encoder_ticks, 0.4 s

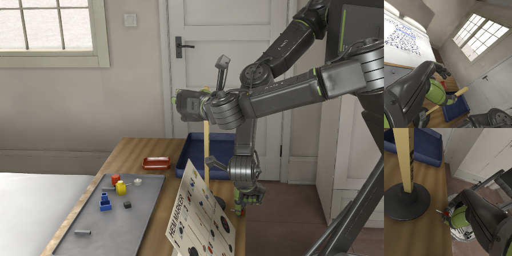R joints 57 -4 -108 41 -99 94 22, 394 -89 14, 10 -15 -98, -82 -57 0, 1, tips 15 34 124, 16 56 126, 6 43 67, -10 41 59, -21 40 53. L joints 85 16 -111 59 13 46 154, 524 -90 384, -59 -78 -22, -80 60 1, 53, tips 15 -13 125, 24 -81 126, 6 -81 125, -10 -40 66, -22 -39 60. Torso joints 426. Base. Camera 992 901 712, -39 -85 -35, -91 42 -3
2692,2007,823,2514,919,3114,2295,1,15,34,124,16,56,126,6,43,67,-10,41,59,-21,40,53,3018,2226,786,2717,2197,2570,3799,53,15,-13,125,24,-81,126,6,-81,125,-10,-40,66,-22,-39,60,426,0,0,2048

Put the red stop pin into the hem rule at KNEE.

2689,2019,850,2534,894,3129,2303,0,16,46,120,18,44,121,6,45,63,-11,42,56,-21,41,51,3005,2222,795,2707,2197,2579,3782,43,15,-18,125,24,-76,126,6,-76,125,-10,-40,66,-21,-39,59,425,0,0,2048
